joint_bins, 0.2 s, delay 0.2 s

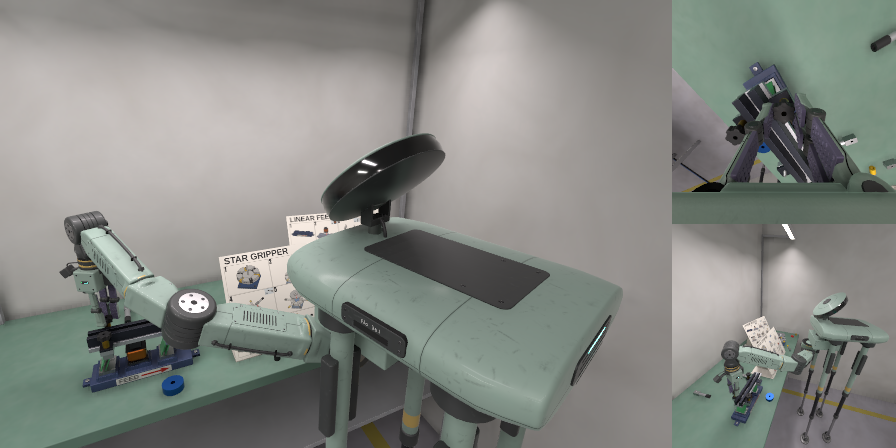R joints -69 107 76 54 -97 -111 147, 700 410 1024, 0 0 -100, 71 -71 0, 26. Torso joints 604. Base. Camera -290 526 1580, 69 -64 -33, -68 -74 3

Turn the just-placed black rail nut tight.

128 128 128 128 128 128 128 79 128 128 128 128
